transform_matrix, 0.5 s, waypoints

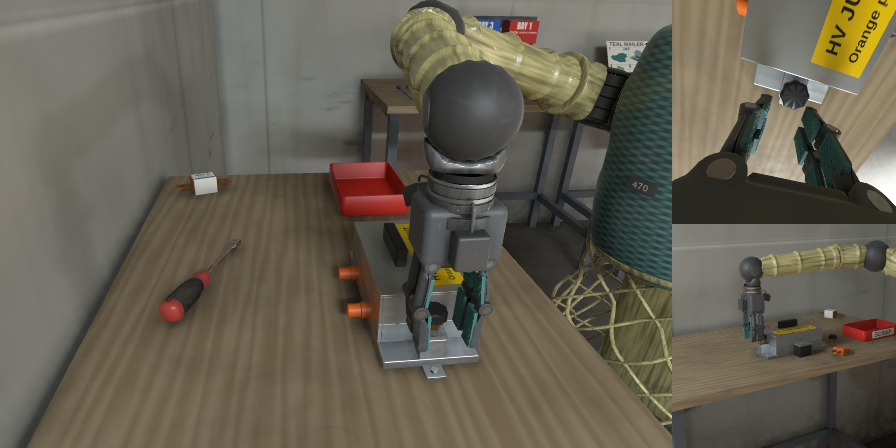R 820 192 82, 0 1 -100, -95 32 1, 42. Base. Camera 1116 523 409, -40 -80 -44, -90 43 2
matrix: -0.322 -0.947 -0.005 0.820 -0.947 0.322 0.008 0.192 -0.006 0.007 -1.000 0.082; gripper: 0.042
base: 0.000 0.000 0.000

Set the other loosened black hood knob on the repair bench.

matrix: -0.321 -0.947 -0.005 0.814 -0.947 0.321 0.007 0.176 -0.005 0.007 -1.000 0.082
